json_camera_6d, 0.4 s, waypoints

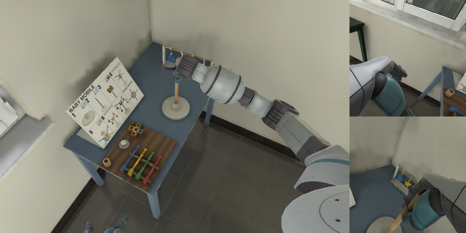R 16 -200 1299, -14 50 85, 12 -85 52, 5, tips 21 44 153, 35 72 155, 9 66 153. L -260 413 955, 4 -18 98, 98 -20 -8, 119, tips 21 14 152, 30 -130 154, 6 -130 154. Base. Camera 1251, 2 -55 -84
{"right": {"position": [0.016, -0.200, 1.299], "rotation": [-0.983, -0.175, -0.057, 0.121, -0.848, 0.516], "gripper": 0.005, "thumb": [0.021, 0.044, 0.153], "index": [0.035, 0.072, 0.155], "middle": [0.009, 0.066, 0.153]}, "left": {"position": [-0.260, 0.413, 0.955], "rotation": [-0.208, -0.963, -0.172, 0.977, -0.197, -0.077], "gripper": 0.119, "thumb": [0.021, 0.014, 0.152], "index": [0.030, -0.130, 0.154], "middle": [0.006, -0.130, 0.154]}, "base": [0.000, 0.000, 0.000]}

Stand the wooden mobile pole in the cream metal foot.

{"right": {"position": [0.016, -0.195, 1.307], "rotation": [-0.983, -0.175, -0.057, 0.121, -0.849, 0.515], "gripper": 0.000, "thumb": [0.025, 0.062, 0.147], "index": [0.031, 0.054, 0.148], "middle": [0.009, 0.067, 0.153]}, "left": {"position": [-0.260, 0.413, 0.955], "rotation": [-0.208, -0.963, -0.172, 0.977, -0.197, -0.077], "gripper": 0.119, "thumb": [0.021, 0.013, 0.152], "index": [0.030, -0.130, 0.154], "middle": [0.006, -0.130, 0.154]}, "base": [0.000, 0.000, 0.000]}
